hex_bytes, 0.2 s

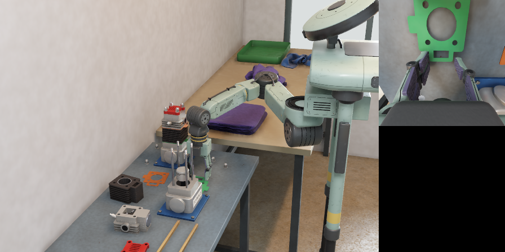R 13 963 1724, 0 100 2, -94 -1 33, 52. Base. Camera 992, -1 40 92, 100 3 0

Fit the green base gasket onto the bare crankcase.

80A8027BD8178027FBAEC800800800
